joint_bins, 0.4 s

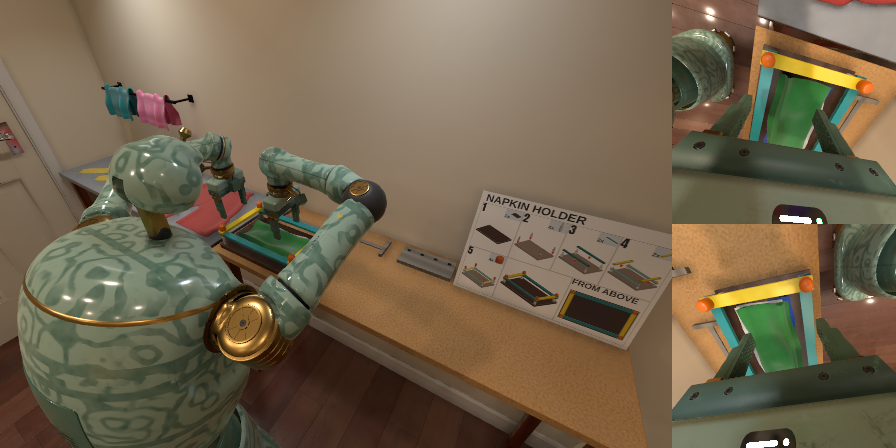R joints 131 15 -95 99 143 -105 26, 485 -10 164, 6 1 -100, -100 -1 -6, 82. L joints 122 50 -84 116 146 -124 22, 483 210 164, 6 0 -100, 100 1 6, 81. Torso joints 172. Base. Camera -79 -517 687, 71 42 -57, 51 -86 0

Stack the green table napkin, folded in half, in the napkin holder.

141 140 131 153 125 131 140 255 138 139 132 145 130 128 135 254 128 128 128 128
